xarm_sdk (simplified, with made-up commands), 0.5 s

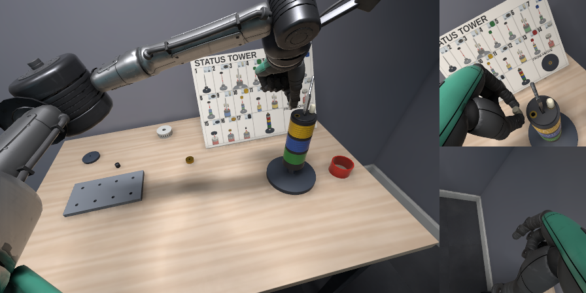R 589 -594 1055, 0 0 -100, 100 1 0, 49, tips 15 3 125, 15 90 126, 6 43 74, -10 40 66, -22 39 59. L 576 74 1022, 15 -24 -96, -85 -52 0, 0, tips 15 -36 125, 16 -58 125, 7 -44 65, -10 -41 58, -22 -41 52. Base. Head 25 33. Camera 159 36 1255, 66 35 -67, 41 -91 -7
right.set_servo_cartesian([589.3, -593.6, 1054.7, 179.9, 0.2, 90.5])
right.set_gripper_position(434)
right.move_thumb(15.3, 2.9, 124.7)
right.move_index(15.4, 90.3, 125.7)
right.move_middle(6.1, 43.4, 74.3)
right.move_ring(-9.5, 40.2, 65.7)
right.move_little(-21.6, 39.2, 59.2)
left.set_servo_cartesian([576.4, 74.3, 1022.4, -180.0, -16.6, -58.4])
left.set_gripper_position(0)
left.move_thumb(15.2, -36.2, 124.6)
left.move_index(15.7, -58.3, 125.5)
left.move_middle(6.8, -44.1, 64.9)
left.move_ring(-9.6, -41.5, 57.7)
left.move_little(-21.6, -41.1, 52.3)
base.move(0.0, 0.0, 0.0)
head.move(24.6, 32.8)

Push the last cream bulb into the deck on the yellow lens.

right.set_servo_cartesian([589.0, -592.9, 1055.3, 179.9, 0.2, 90.5])
right.set_gripper_position(430)
right.move_thumb(15.3, 3.5, 124.9)
right.move_index(15.4, 90.5, 125.7)
right.move_middle(5.8, 43.5, 73.9)
right.move_ring(-9.5, 40.4, 65.7)
right.move_little(-21.4, 39.3, 59.2)
left.set_servo_cartesian([579.6, 69.7, 1019.6, -179.9, -16.9, -58.4])
left.move_thumb(15.2, -43.2, 122.2)
left.move_index(16.8, -51.2, 123.1)
left.move_middle(6.7, -44.0, 65.5)
left.move_ring(-9.7, -41.2, 57.9)
left.move_little(-21.0, -40.3, 52.8)
